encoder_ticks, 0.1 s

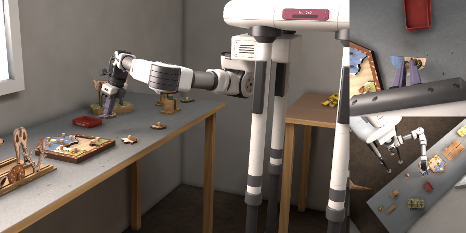R joints -73 99 85 115 93 76 -42, 741 109 943, 33 -1 -94, -3 -100 0, 10. Torso joints 604. Base. Camera -262 1586 1385, 42 -87 -25, -90 -43 1
1219,3173,3016,3356,3104,2913,1565,10,604,0,0,2048

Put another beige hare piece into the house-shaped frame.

1189,3151,3006,3333,3069,2902,1743,0,604,0,0,2048
